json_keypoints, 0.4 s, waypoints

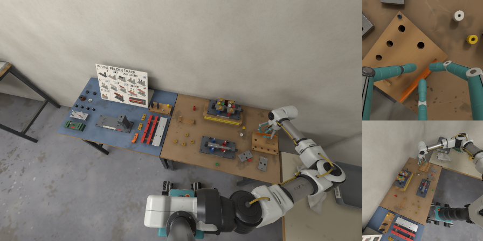R 514 -570 91, -1 1 -100, 100 3 -1, 26, tips 0 -20 199, 17 10 200, -17 10 199. Base. Camera 39 -9 1170, 45 3 -89, 5 -100 -1
{"arm": {"points": [514.9, -571.4, 211.5, 491.0, -570.5, 91.7, 537.1, -569.1, 91.3], "thumb": [0.0, -19.6, 199.1], "index": [16.6, 9.6, 199.6], "middle": [-17.1, 9.5, 199.4]}, "base": [0.0, 0.0, 0.000]}

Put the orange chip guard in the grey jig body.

{"arm": {"points": [528.6, -610.7, 199.6, 506.3, -606.2, 79.6, 551.1, -614.1, 79.6], "thumb": [0.0, -19.1, 199.2], "index": [16.1, 9.1, 199.5], "middle": [-17.2, 9.5, 199.4]}, "base": [0.0, 0.5, 0.000]}
